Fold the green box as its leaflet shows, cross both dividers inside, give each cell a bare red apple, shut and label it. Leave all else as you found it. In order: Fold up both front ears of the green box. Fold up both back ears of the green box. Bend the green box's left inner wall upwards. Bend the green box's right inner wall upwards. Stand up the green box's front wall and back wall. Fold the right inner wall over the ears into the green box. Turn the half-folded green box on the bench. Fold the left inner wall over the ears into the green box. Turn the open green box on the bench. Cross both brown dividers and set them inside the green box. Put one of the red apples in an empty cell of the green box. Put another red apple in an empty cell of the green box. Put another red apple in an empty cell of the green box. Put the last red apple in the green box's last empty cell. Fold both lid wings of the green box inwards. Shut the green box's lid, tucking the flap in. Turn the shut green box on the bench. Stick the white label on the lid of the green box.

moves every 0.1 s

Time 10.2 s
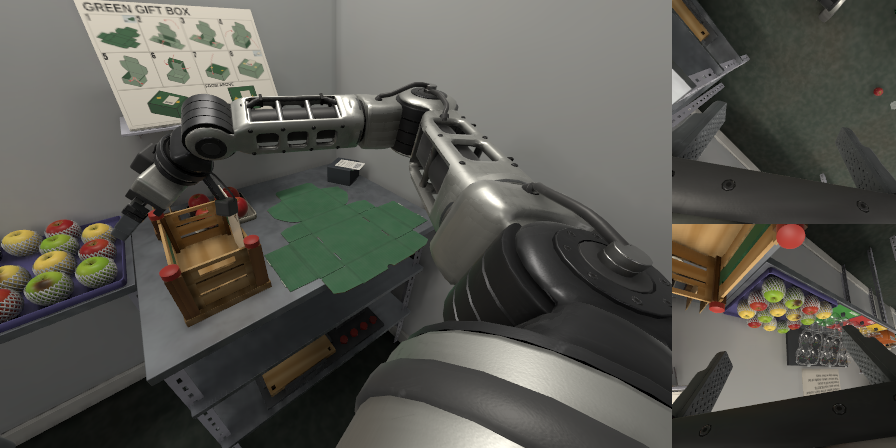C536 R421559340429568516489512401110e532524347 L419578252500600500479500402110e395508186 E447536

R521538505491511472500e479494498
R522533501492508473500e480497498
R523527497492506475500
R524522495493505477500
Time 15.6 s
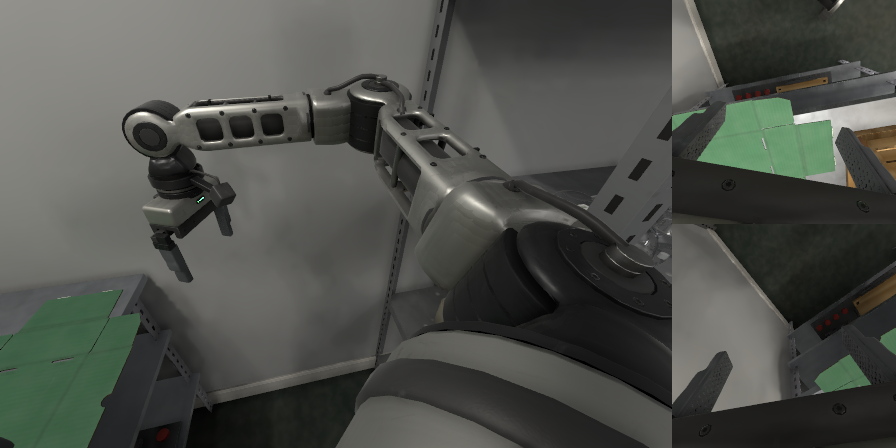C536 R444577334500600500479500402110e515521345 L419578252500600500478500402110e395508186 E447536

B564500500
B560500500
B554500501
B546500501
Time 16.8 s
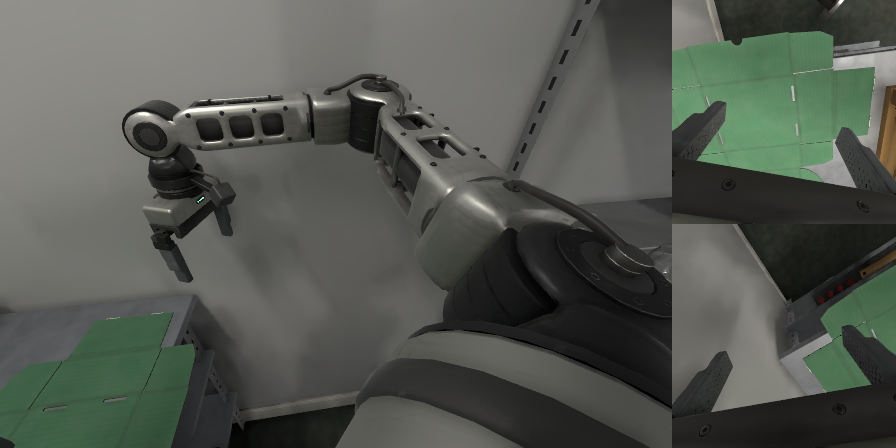C536 R444578334500600500479500402110e515521345 L419578252500600500478500402110e395508186 E447536

B501500567
B500500568
B500500564
B500500555
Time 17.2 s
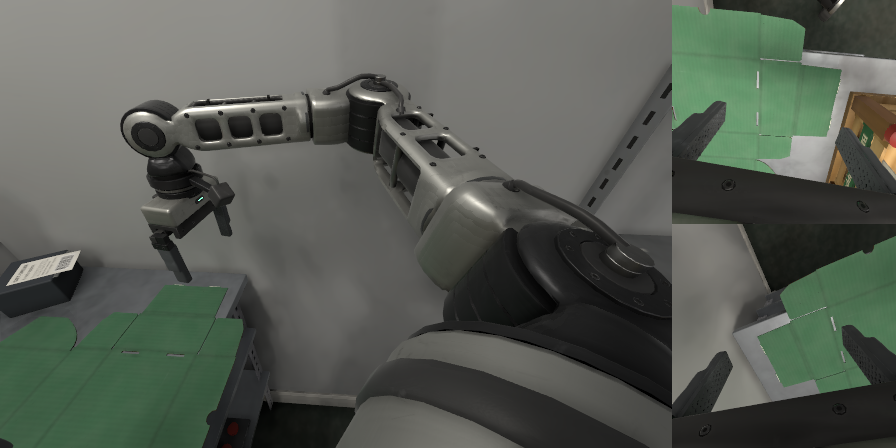C536 R444578334500600500479500402110e515521345 L419578252500600500479500402110e395508186 E447536

B500500541
B500500525
R501500501
R502500501 L501500501
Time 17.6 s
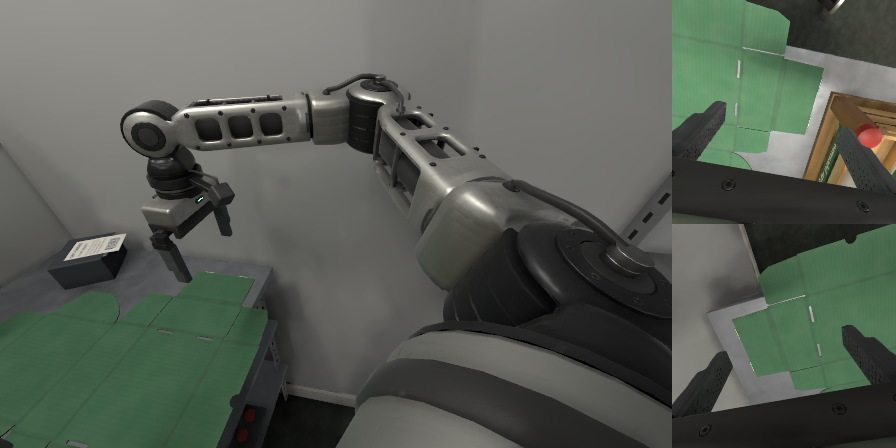C536 R444578334500600501479501402110e515521345 L419578252500600500479500402110e395508186 E447536

hold
L500500501
R499500500
hold
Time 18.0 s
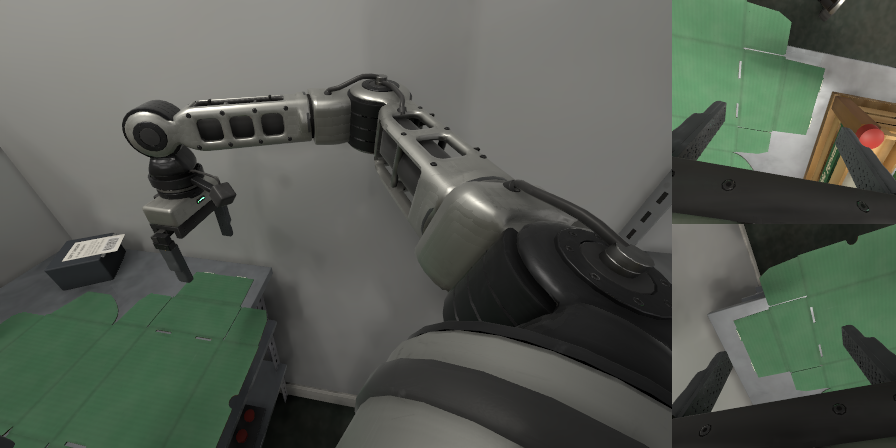C536 R444577334500600500479500402110e515521345 L419578253500600500479500402110e395508186 E447536

hold
hold
E512503
E538508
E572516
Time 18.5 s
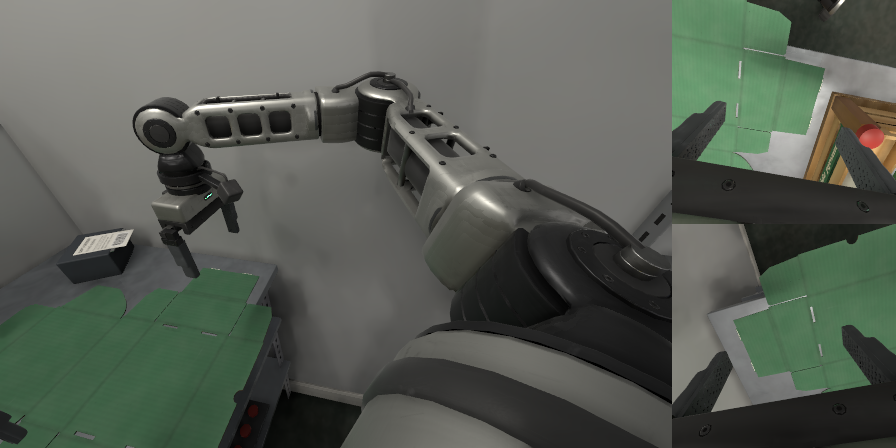C536 R449577337500600500474500403110e521521344 L420577257500600500474500403110e393507191 E450536

E601522
E617526
E616525
E596521
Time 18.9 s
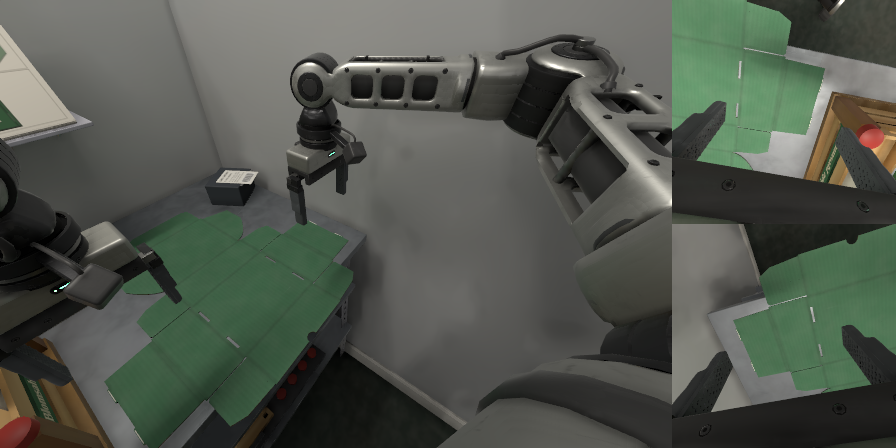C542 R502575350500600500434500425110e570519325 L441575290500600500435500424110e388505243 E476542

E562513
hold
hold
hold
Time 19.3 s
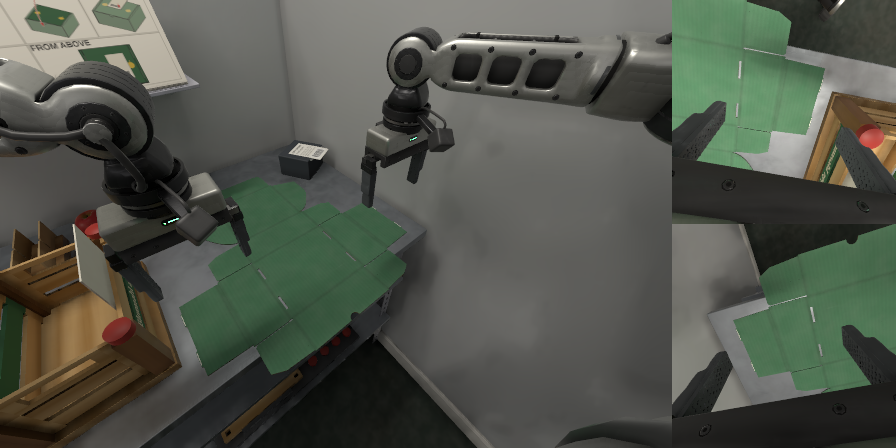C544 R528574347500600500420500440110e588518309 L455574302500600500420500440110e394504267 E488545

hold
hold
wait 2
Re498490499
Re497480497
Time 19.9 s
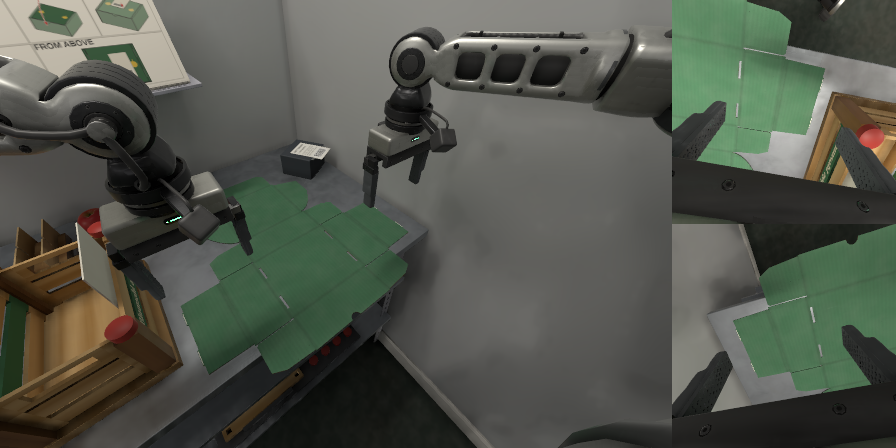C544 R528574347500600500420500441110e588516308 L456574302500600500420500440110e394504267 E489545

Re496477496
Re495478496
Re493477496
Re491475495
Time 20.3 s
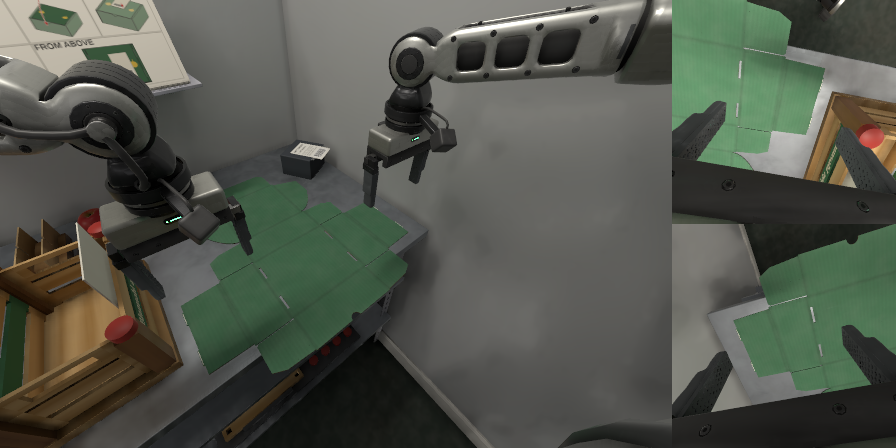C544 R528574347500600500420500441110e586507306 L456574302500600500420500440110e394504267 E489545

Re490477495
Re489478495
hold
hold
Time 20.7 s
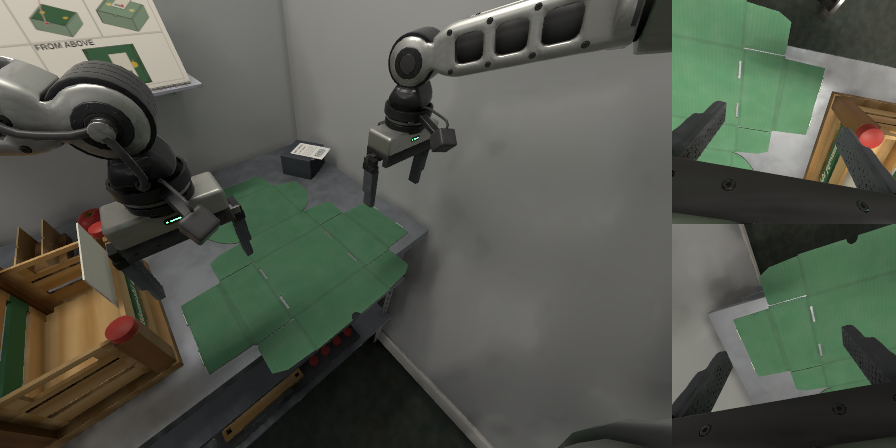C544 R528574347500600500420500440110e582498305 L456574302500600500420500440110e394504267 E489545

hold
hold
R508519503498500499461e505516505 L503520492501500501461
R516539506496499499460e509535511 L505539485501500502460
R520549508496499499460e511543511 L507548482501499501460
